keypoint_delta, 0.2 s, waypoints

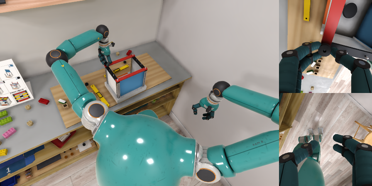R 398 737 433, 0 100 3, 93 1 -38, 31, tips 0 -25 145, 12 23 147, -12 23 147. L -170 740 806, 0 100 -1, 72 0 -69, 16, tips 0 17 144, 12 -17 146, -12 -14 146. Base. Camera 1001, 6 79 61, 100 -8 0

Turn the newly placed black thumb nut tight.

R500500500505500498496500501t500501500i500499500m500499499 L499499499481500506520500496t500484493i500514495m500512496
